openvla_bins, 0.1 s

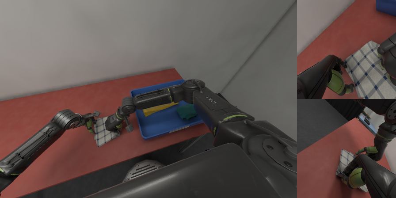R -187 186 595, 0 62 79, -95 24 -19, 1, tips 13 32 124, 19 48 125, 5 48 126, -13 47 122, -28 49 109. L -331 170 611, 6 78 62, 30 58 -76, 36, tips 15 -12 124, 15 -83 125, 7 -44 74, -10 -40 66, -21 -39 59. Base. Camera 608, 0 -62 -78

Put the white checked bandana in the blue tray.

128 128 128 128 128 128 0 128 128 128 128 128 128 128 128 128 128 128 128 128 128 128 129 128 128 134 125 128 102 128 128 128 128 128 128 128 128 128 128 128 128 128 128 128 128 128 128
